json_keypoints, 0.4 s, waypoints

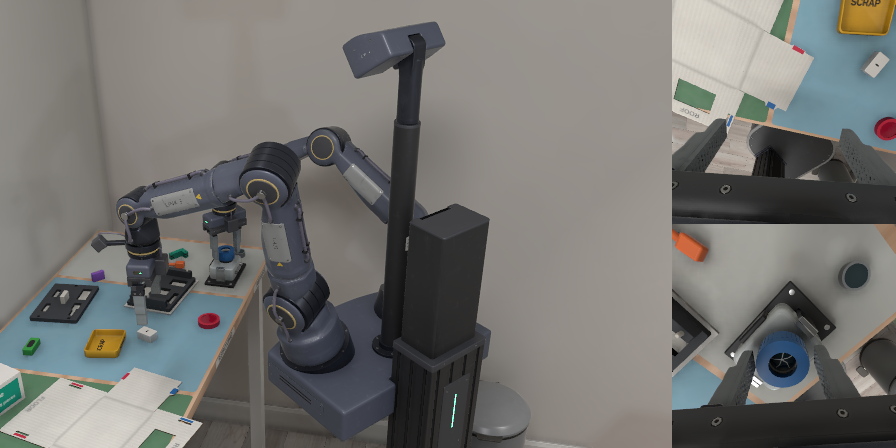R 573 50 73, 0 0 -100, -2 -100 0, 57. L 264 435 214, 0 0 -100, 75 -66 0, 110. Base. Camera -995 1023 1089, 67 -59 -45, -65 -76 3
{"right": {"points": [573.6, 50.2, 192.6, 574.2, 88.5, 72.6, 572.4, 11.4, 72.7]}, "left": {"points": [264.3, 435.2, 333.6, 312.7, 392.1, 213.5, 215.2, 478.0, 213.7]}, "base": [0.0, 0.0, 0.000]}

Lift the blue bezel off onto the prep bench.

{"right": {"points": [572.3, 50.5, 192.2, 589.0, 72.4, 72.2, 555.9, 28.3, 72.2]}, "left": {"points": [264.3, 435.4, 333.7, 312.7, 392.2, 213.6, 215.2, 478.2, 213.7]}}
